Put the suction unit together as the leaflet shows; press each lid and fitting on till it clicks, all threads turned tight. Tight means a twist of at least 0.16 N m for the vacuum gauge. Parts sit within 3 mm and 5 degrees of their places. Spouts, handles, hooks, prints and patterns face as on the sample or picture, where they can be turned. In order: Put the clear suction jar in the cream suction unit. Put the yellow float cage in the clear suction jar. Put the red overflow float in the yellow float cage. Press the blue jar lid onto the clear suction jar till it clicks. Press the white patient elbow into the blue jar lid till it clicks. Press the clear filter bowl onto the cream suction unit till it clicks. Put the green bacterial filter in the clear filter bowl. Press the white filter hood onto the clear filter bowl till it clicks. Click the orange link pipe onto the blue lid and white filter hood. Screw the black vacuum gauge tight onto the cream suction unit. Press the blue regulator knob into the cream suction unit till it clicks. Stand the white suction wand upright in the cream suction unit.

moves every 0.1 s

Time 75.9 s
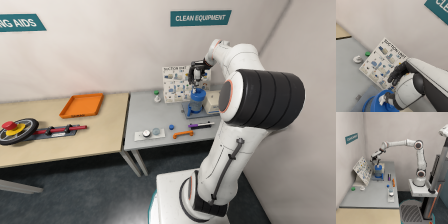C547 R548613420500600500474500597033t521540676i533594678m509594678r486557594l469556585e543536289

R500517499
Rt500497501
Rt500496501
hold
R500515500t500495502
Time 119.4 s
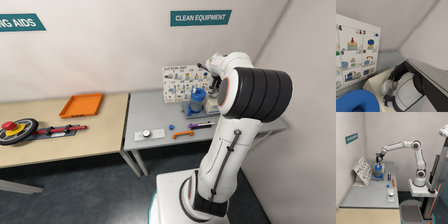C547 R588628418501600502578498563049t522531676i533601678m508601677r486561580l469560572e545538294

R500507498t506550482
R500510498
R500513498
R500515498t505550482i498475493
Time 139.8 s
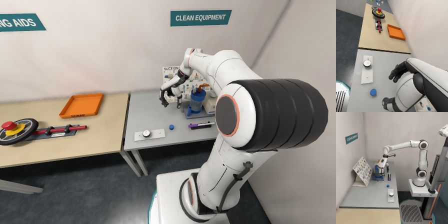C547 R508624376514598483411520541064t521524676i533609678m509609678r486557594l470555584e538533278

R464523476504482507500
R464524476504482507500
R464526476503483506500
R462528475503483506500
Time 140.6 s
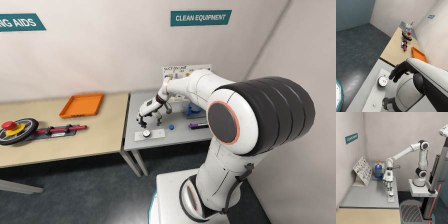C547 R475648356504600499400504494064t521524677i533609678m509609678r486557594l470555584e535533277

R473525483502490505500
R480522487502493504500
R488516491501495503500
R495507497
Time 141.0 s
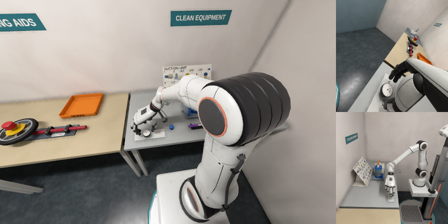C547 R467656350501600501401501484064t521524677i533609678m509609678r486557594l470555584e532534282

hold
hold
hold
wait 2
R501500500
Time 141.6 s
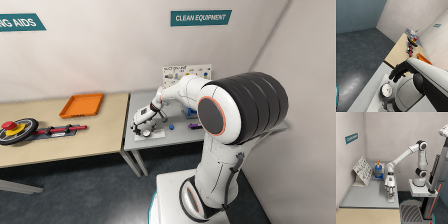C547 R467657351500600501401500484064t521524676i533609678m509609678r486557594l470555584e532534282

hold
R501499500
hold
R501499500
R501500500
R502506500500499500500
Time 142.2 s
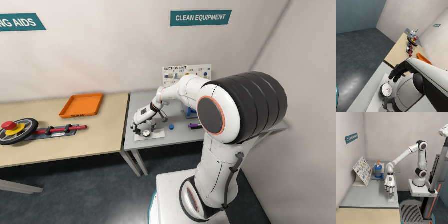C547 R467657351500600501401500484064t521524676i533609678m509609678r486557594l470555584e532534282

R502512500500498500500
R502513500
R502511499t500504500i500497500m500498500
R501508499t500506500i500494500m500495500
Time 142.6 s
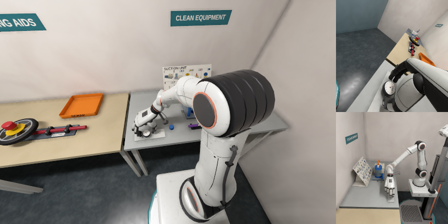C547 R468662351500600500402500483061t521526677i533608678m509608678r486557594l470555584e530535286

R501504499t500506500m500495500
Rt500504500i500494500m500495500
Rt500504500i500494500m500495500
Ri500494500m500495500
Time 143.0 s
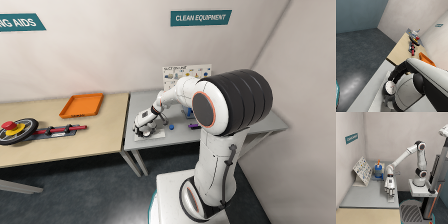C547 R468663351500600501402500483048t521531677i533600678m509602678r486557594l470555584e530535287

Rt500503500i500494500m500495500
R501500500t500499500i500500499m500495500
Rm500495500
Rt500504499i500496499m500498499
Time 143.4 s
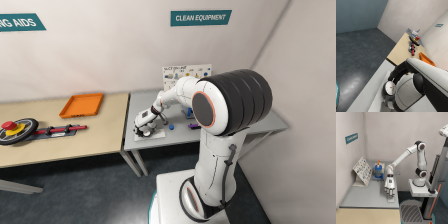C547 R468663351500600501402500483046t521531677i533599678m509597678r486557594l470555584e530535287

Rt501517497i499490499m500494498r500500497l501500498
Rt502528493i499485497m499489495r500500496l501501496
Rt503532491i498484496m499487495r500500496
R500499499500502500500i498483496m499486495r500500496l501501496
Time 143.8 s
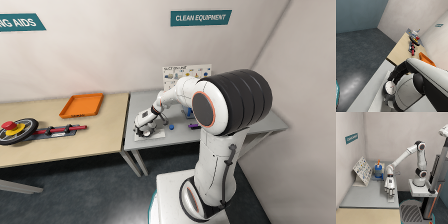C547 R468663351500600501401500483041t521534676i534597678m508596677r486557589l470556581e530535287

R500499499500519500500t503530492r500500496l501501497
R501499500500539500500r499500496l500501497
R502499499501542500500r499501496l500501497
R501499499501533500500
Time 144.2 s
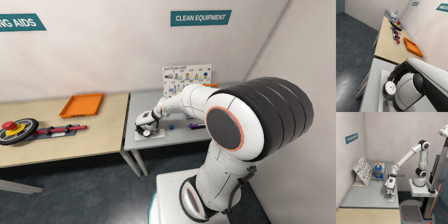C547 R468663351500600500405500531041t521534676i534597678m508596677r486558585l470558576e534533276

R501499499501529500500r500501496l500501497
R501500499501526499500
R501500499501518499500i498483495r500501497l500501497
R500500500501510500500
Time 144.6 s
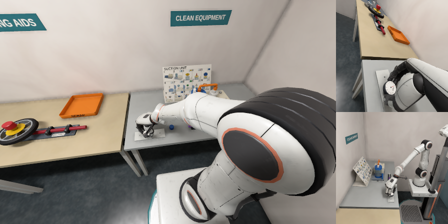C547 R468663351500600499420501560041t521534676i534596678m508596677r486559581l469559573e537532268

R501500500501507500500m500488496r500502498
R501500500501506500500
R501500500501506500500
R501500500500506499500
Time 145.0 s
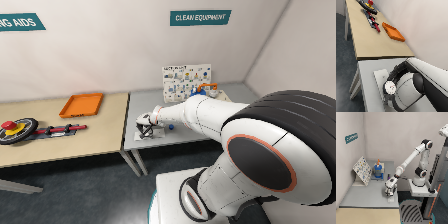C547 R468663351500600500426500567041t521534676i535596678m509596677r486560580l469559572e538532267

R501500500500506499500
R500500500501506500500
R501500499500506500500
R501500500500507500500
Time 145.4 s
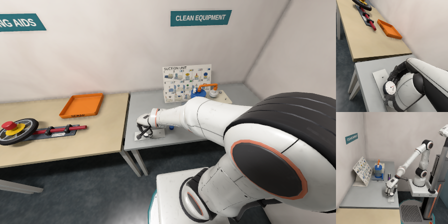C547 R468663351501600500433501574041t521534676i535596678m509596677r486560580l469559572e539532266

R501500500500507500500
R501500500500506500500
R501500500500506500500
R501500500500507500500t505531492i497482495r499501499
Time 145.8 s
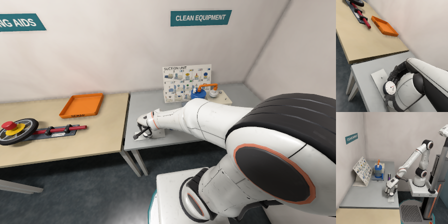C547 R468663351500600500439500579041t521534676i535596678m509596677r486560580l469559572e539532265

R500500499500507500500
R500500499500507500500
R501500500500509500500
R501500500500510499500
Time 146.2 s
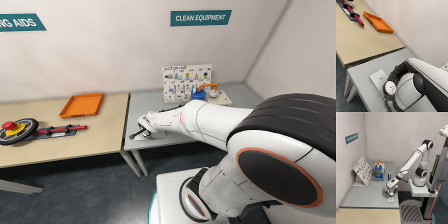C547 R468663351500600500449500586041t521534676i534596678m509596677r485561579l469559572e539532265

R501500501500510499500
R501500501500511500500
R501500501500511500500
R501500500500511500500
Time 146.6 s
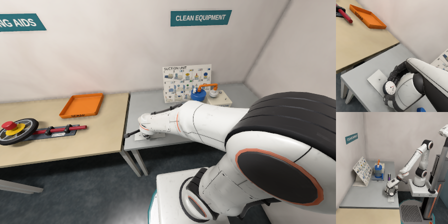C547 R468663351500600500465500594041t522534676i534596678m509595677r485561579l469559572e539532265

R501500500500511499500
R501500500501510499500
R501500500501510500500
R501499500500509500500t502519496i498489497m500493498
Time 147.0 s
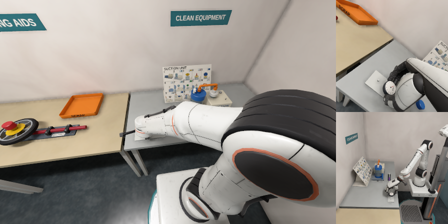C547 R468663351500600500480500598041t522534676i534596678m509595677r485561579l469559572e538532266

Rt500503500i500498500m500499500
R501499500t500499500i500501500m500501500
Rt500499500i500502500m500502500
R501499500t500499500i500502500m500502500
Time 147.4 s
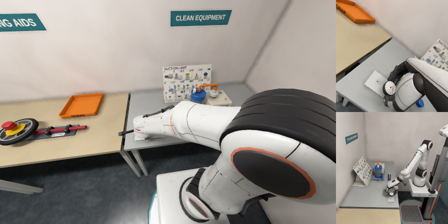C547 R468663351501600500482500598045t521531677i534598678m509597678r485561579l469559572e537532267

Rt500498500i500502500m500502500
R501499500500499500500t500495500i500507500m500507500r500499502l501498503
R501499500500495500500i499506500r500499505l500499505
R501500500500491500500t500498500r501495507l501496505
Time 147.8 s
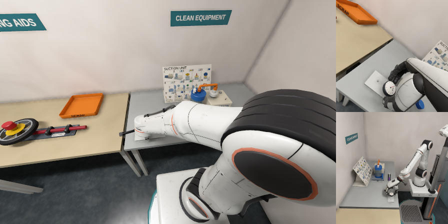C547 R468663351501600500477500597056t521527677i534605678m509604678r486559583l469558576e538532266

R501500500500489500500r500498508l501498507
R501499499500489501500t500501500r500500506l500500505
R501499499500489501500r500501505l500500504
R501500500500490500500r500500503l501500503
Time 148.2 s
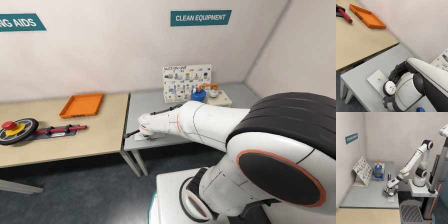C547 R468663351501600500461500592056t521528677i533605678m509605678r486558591l469556582e539532265

R501500500500490500500r500500503l501500502
R501500500500490500500r500499502l501500502
R501500499500489501500
R501500500500490501500
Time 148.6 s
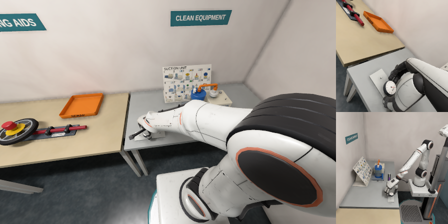C547 R468663351501600500447500585056t521528677i533605678m509605678r486557594l470556584e539532265

R501499500500492500500
R500499500500493500500
R501500500500494500500
R502500500500494500500
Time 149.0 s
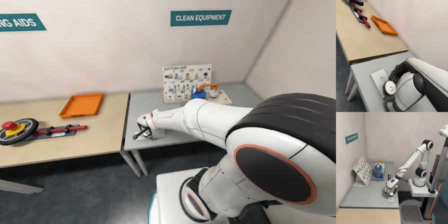C547 R468663351501600501439500579056t521528677i533605678m509605678r486557594l470556585e539532265

R501499500499493500500
R500499500499493500500
R500500500500494501500
R501499499500494501500
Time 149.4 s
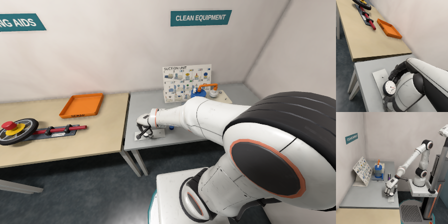C547 R468663351501600500431500573056t521528677i533605678m509605678r486557594l470556585e538532266

R501499499500493500500
R500499500500493500500
R500499500500493500500
R501499500500494501500
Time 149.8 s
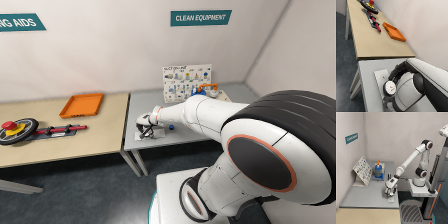C547 R468663351501600500424501565056t521528677i533605678m509605678r486557594l470556585e538532267

R501499500500494501500
R501500500500493500500
R500500500500493500500
R501500499500487500500
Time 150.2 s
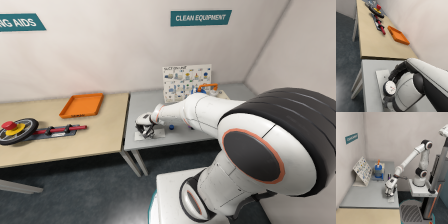C547 R468663351501600501417500557056t521528677i533605678m509605678r486557594l470556585e537532268

R501499500500478500500
R501499500500472501500
R501499500499469501500
R500499500499461500500
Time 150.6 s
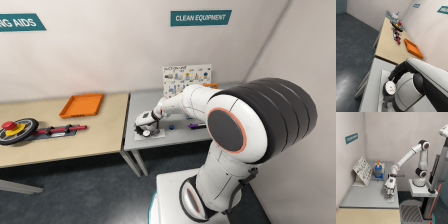C547 R468663351500600502401500516056t521528677i533605678m509605678r486557594l470556585e534533275

R501500500499457500500t500504500i500496500m500497500
R502502500498472500500t500505500i500494500m500495500
Rt500505500
Rt500505500i500494500m500495500
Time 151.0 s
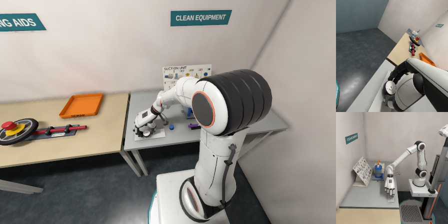C547 R468663351500600501402500482047t521532677i533600678m509600678r486557594l470556585e530535287

Rt500504500i500494500m500495500
R501500500500500500500t500499500i500499500m500495500
Rt501507499i500496499m500498499
Rt502520496i499491498m500494498r500501497l500500497
Rt503531492i498485496m500489496r500500496l501500496
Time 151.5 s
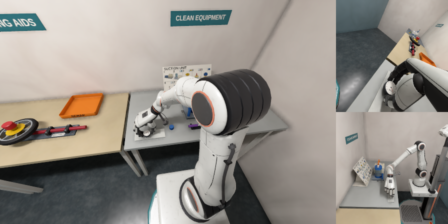C547 R468663351500600501402500482044t521532677i534598678m509597678r486557593l470556584e530535287

Rt503532491i498484496m500487495r500500496l501501496
Rt503532491i498482495m500485495r500500496l501501496
R501497499r500500496l501501496
R501489499r500501496
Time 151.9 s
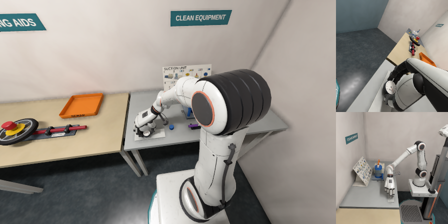C547 R468663351500600500402500482041t521535677i535597678m509597678r486557587l470557578e530535287

R502478498500501500500r500501496l500501497
R506467494500504500500m499486495r499501496l500501497
R512461492500506500500
R521457495500508500500r499501497l500501497
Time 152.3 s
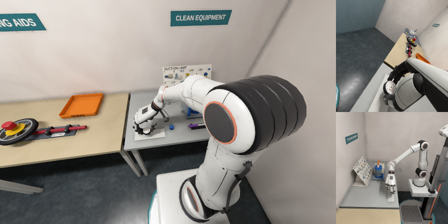C547 R470651349500600501401500487041t521535677i535597678m509597678r486558583l470558575e535533276

R529456502500510500500
R535459507499510500500
R539461511499511499500t504532491r500502499l500501499
R541465514499512499500
